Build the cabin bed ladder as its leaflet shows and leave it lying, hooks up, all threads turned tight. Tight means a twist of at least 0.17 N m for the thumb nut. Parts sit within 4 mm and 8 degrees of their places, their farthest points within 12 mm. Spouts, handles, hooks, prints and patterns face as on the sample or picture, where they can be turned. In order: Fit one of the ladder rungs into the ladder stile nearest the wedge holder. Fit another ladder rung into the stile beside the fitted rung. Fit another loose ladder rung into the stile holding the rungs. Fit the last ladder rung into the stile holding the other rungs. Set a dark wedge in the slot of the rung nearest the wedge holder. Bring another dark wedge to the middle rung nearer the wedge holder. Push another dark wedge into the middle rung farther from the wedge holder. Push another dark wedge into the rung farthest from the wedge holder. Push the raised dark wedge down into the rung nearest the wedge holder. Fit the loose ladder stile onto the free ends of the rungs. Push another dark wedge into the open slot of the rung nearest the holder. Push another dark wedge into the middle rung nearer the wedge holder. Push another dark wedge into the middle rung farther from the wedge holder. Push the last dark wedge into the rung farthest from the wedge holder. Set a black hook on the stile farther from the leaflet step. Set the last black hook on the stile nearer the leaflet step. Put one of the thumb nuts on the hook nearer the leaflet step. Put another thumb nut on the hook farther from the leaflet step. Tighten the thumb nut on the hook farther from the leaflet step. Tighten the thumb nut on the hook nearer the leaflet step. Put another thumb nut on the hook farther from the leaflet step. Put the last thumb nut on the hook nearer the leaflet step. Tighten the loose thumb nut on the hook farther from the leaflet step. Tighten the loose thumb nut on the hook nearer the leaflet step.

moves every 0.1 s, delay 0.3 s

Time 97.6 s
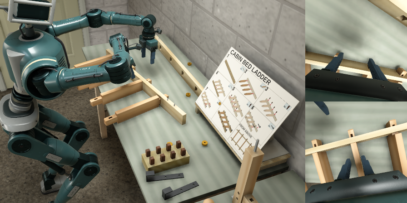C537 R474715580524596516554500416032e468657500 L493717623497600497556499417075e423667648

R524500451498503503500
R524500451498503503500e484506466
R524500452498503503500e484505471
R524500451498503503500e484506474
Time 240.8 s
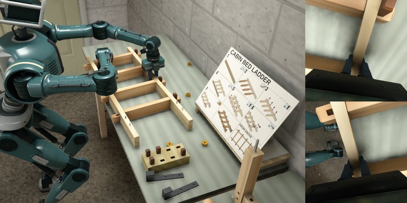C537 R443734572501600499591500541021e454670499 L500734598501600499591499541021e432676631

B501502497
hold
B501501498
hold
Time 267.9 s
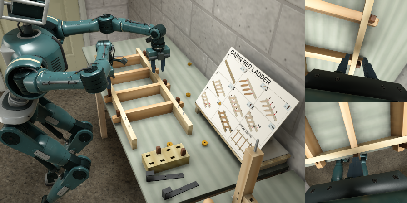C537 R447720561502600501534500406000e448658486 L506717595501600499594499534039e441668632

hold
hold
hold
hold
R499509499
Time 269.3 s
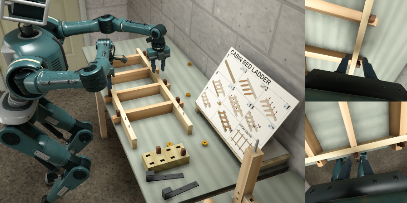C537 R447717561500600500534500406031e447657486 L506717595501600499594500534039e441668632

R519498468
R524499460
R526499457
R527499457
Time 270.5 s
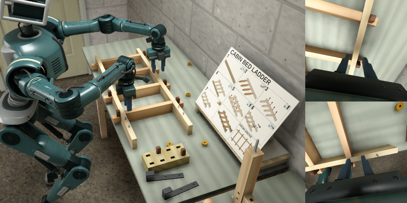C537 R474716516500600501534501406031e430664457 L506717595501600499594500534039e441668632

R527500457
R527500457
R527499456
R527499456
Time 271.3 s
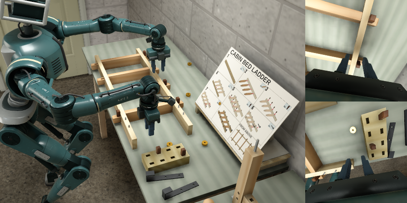C537 R498715477500600501534501406031e427666453 L506717595501600499594499534039e441668632

R506507492500500500500
hold
hold
hold
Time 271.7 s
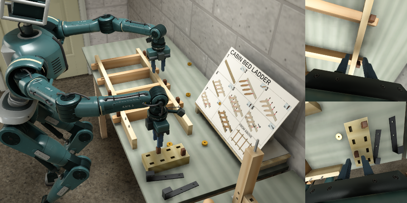C537 R505718465500600501534500406031e430667456 L506717595501600499594499534039e441668632

hold
R500508501
R500517501
R500519501
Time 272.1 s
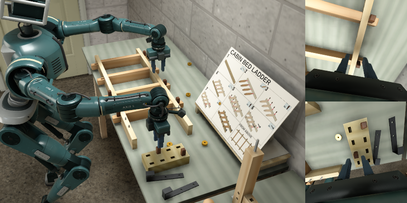C537 R505718466500600501534501406031e431667457 L506717595501600499594500534039e441668632

R500516501
R500509500
hold
R500500500
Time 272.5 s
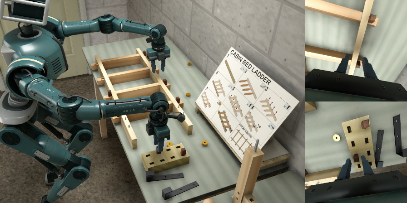C537 R505724466500600501534500406031e431669456 L506717595501600499594500534039e441668632

R500500500500500500469
hold
hold
hold
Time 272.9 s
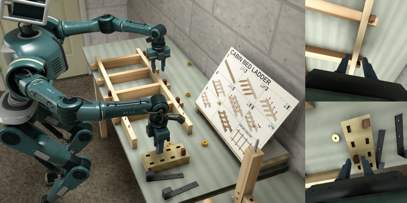C537 R505726466500600501534500406031e431670456 L506717595501600499594500534039e441668632

hold
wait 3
R500488500 L496500510
R500475501 L492500521
R499461503 L489499532e491495538
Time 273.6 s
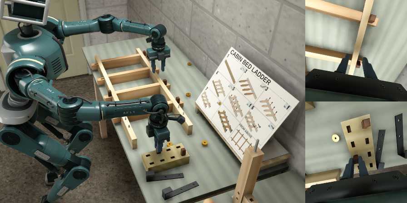C537 R505726466500600501534500406014e431670456 L506717595501600499594500534039e441668632

R496454507e499480502 L486499537e488496541
R488460521 L488499533e489499535
R481472534 L492500522
R477485541 L496500510
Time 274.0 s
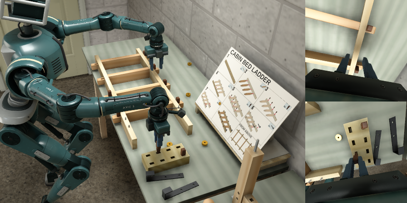C537 R505716466501600500534500406014e431667457 L503717603501600499594499533039e439667643

R475494545
R474498547 L500500500
R475500546
R475501547e503496504
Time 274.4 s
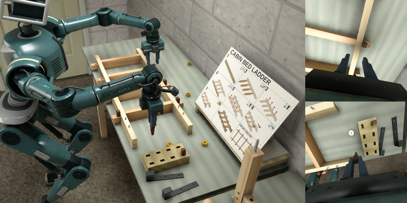C537 R498702480501600500535500406014e428661455 L499717613501600499594500534039e435667654

R474501547e505493507
R474500547e507493509
R475501547
R475500547
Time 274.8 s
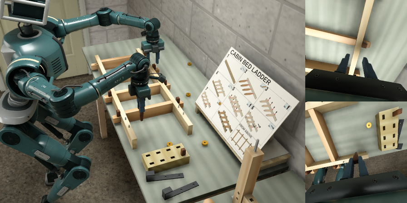C537 R487702500501600500534500406014e428660455 L499717613501600499594500534039e435667654

R475500547
R475500546
R475501547500501500500e515489525
R474501547e515488528
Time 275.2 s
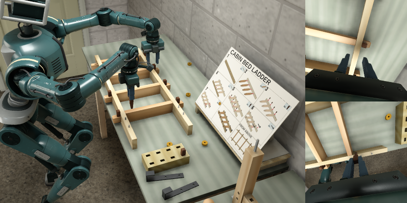C537 R474702524501600500534500406014e434657463 L499717613501600499594500534039e435667654

R474500546e515489531
R475499546
R475499547
R475500547
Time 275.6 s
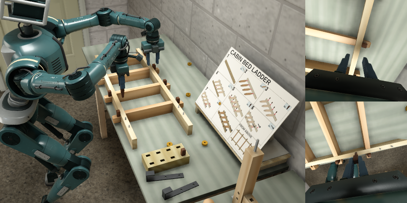C537 R464702542501600499534499406014e439653472 L499717613501600499594500534039e435667654

R475501546
R475500547e507490544
R475500547e504490546
R475500546e501493546
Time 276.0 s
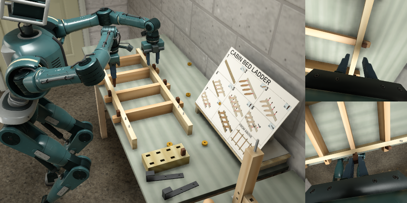C537 R453702563501600499534499406014e445649488 L499717613501600499594500534039e435667654

R475501545e498494546
R476507543
R479514538
R487520523
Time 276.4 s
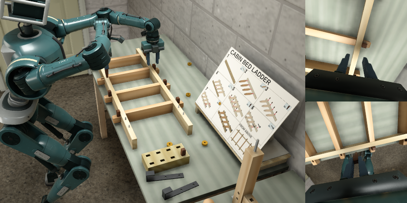C537 R441702584501600499534499406014e447645509 L499717613501600499594500534039e435667654

R495520510
R499513503
hold
hold
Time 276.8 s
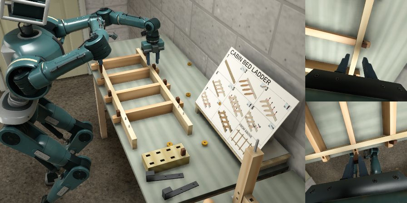C537 R432708599501600499534499406014e446647526 L499717613501600499594500534039e435667654

hold
hold
R501505499
R501510498501500500500
R501511498
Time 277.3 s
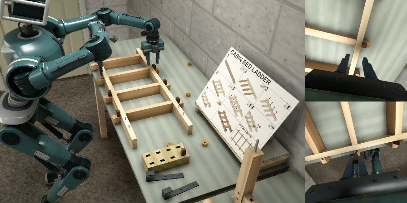C537 R432711600500600500534500406014e447648527 L499717613501600499594500534039e435667654

R501511499
R500511500
R500511500
R500512499
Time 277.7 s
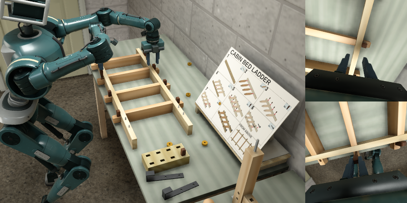C537 R433715599501600501534501406014e448650526 L499717613501600499594500534039e435667654

R500515499
R500514499
R500513499499500501500
hold
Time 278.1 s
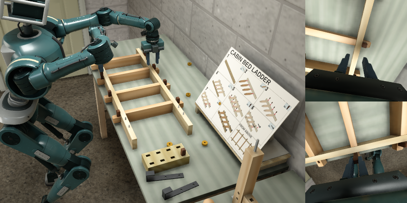C537 R433718600501600501533501406014e448652527 L499717613501600499594499534039e435667654

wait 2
R500506499500500500500
R500501500500500500512
R500500500e499496500
hold
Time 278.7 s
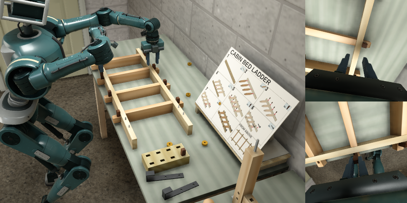C537 R433718600501600501533501406014e448652527 L499717613501600499594499534039e435667654

hold
hold
hold
R500491500
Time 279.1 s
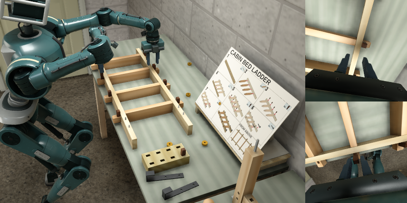C537 R433718599501600501533501406026e448651526 L499717613501600499594500534039e435667654

R500483500499500500474
R500488500
hold
R500500501
hold
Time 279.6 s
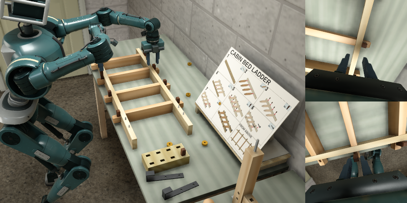C537 R433714599501600501533501406024e447650526 L499717613501600499594500534039e435667654

R500500500
hold
hold
hold
